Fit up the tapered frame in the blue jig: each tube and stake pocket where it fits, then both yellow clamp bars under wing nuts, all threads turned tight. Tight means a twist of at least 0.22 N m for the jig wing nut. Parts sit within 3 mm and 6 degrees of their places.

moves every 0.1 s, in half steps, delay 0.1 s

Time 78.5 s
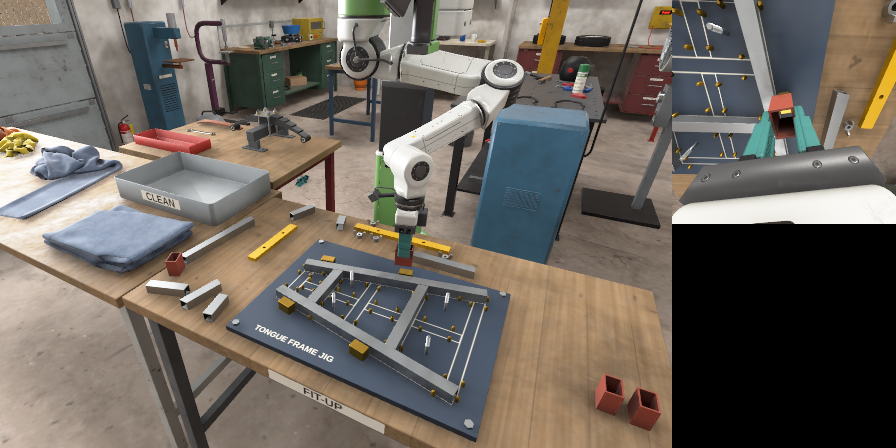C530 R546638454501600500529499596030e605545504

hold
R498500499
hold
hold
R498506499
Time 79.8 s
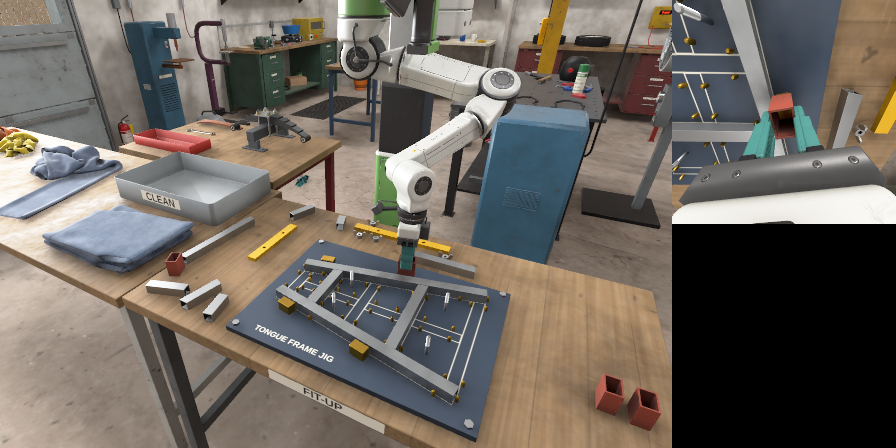C530 R547647454501600500530500595030e605550505

R500518500
R500510500
R500506500
hold
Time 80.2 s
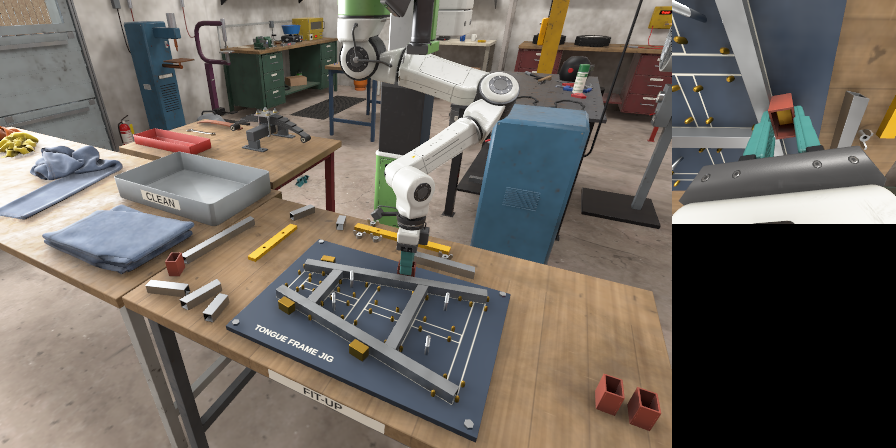C530 R547650454501600499530500595030e604553504

hold
hold
hold
R500500500500500500516
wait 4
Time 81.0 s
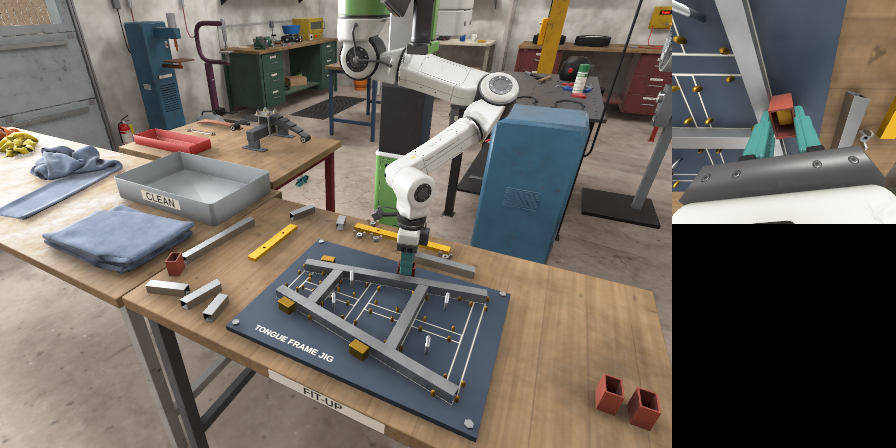C530 R547651454501600500530500595035e604553504

hold
hold
hold
R500486500500500500495
R501472502
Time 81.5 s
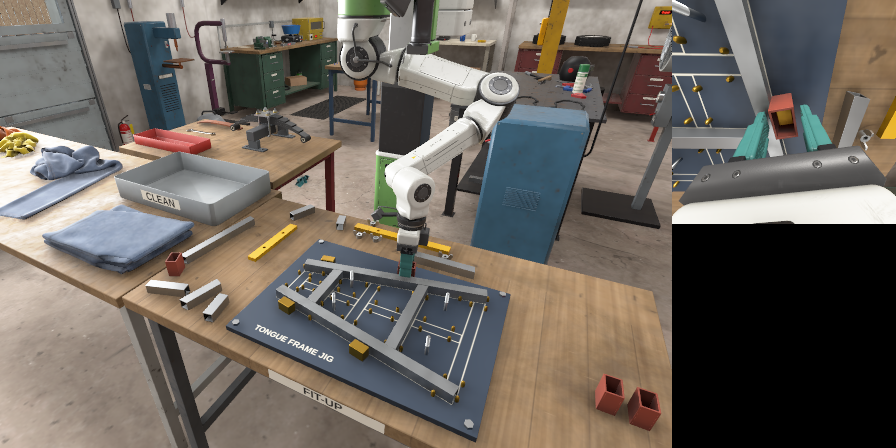C530 R547651454501600500530500595046e604553504

R510454515500504500500
R524446532500508500500
R543456558500514500500e532452563
R559478577502518501500e535460587
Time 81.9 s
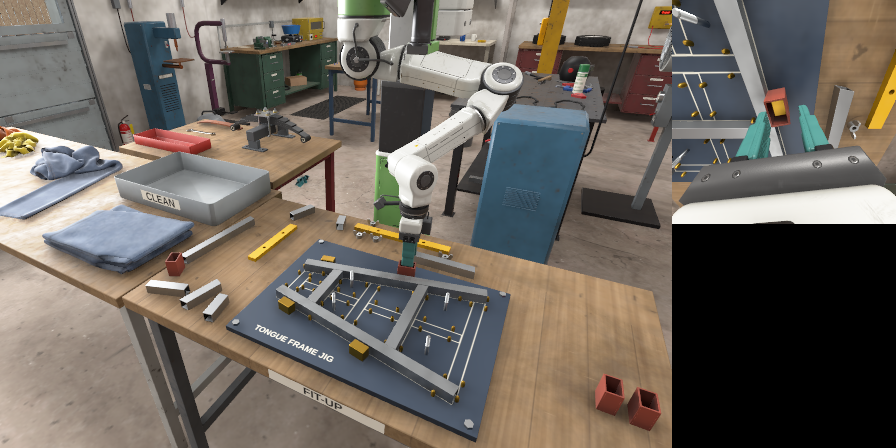C530 R549642457501600499533500594041e607546508

R563496583502518501500e530464590
R557508575500518500500e524470584
R543518558500514500500e514492567
R528524539502508501500e506518550
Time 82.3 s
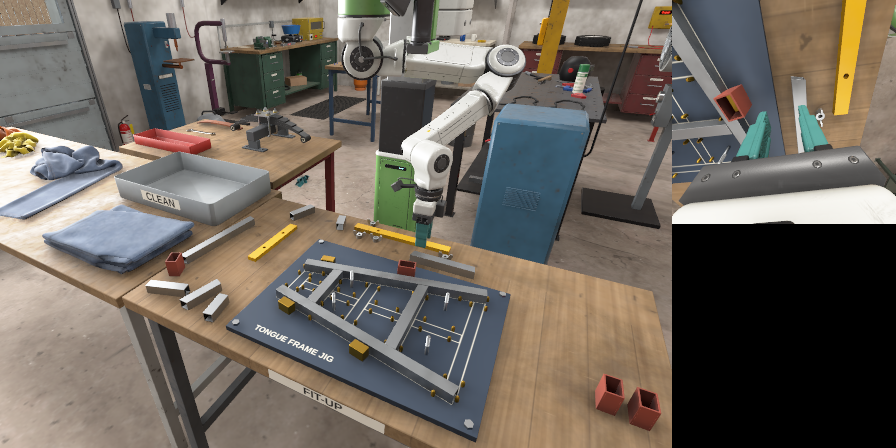C530 R561640472500600499545500589041e613538525

R513520518502504501500e504526537
R507512506500502500500e500528523
R502504501e500514513
Re499508504
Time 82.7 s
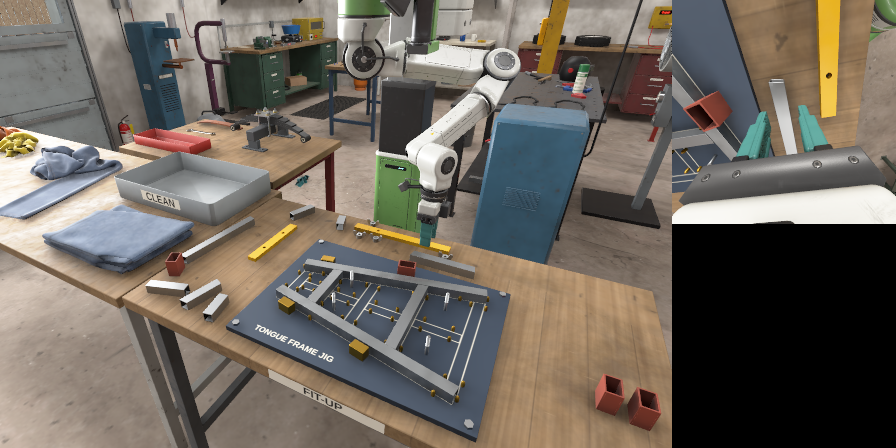C530 R565644478500600500549500587041e614543534

hold
hold
hold
R508502494
R517506484
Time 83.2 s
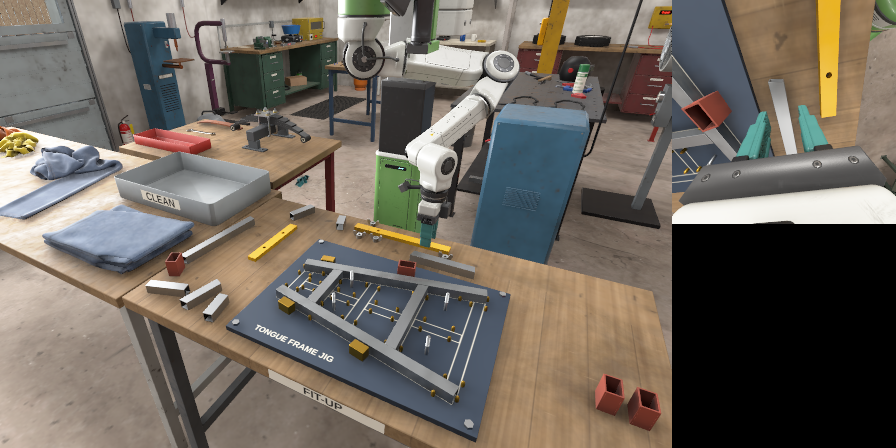C530 R565644478500600500549500587041e614544534

R533516472
R545526465
R540540470
R525548478
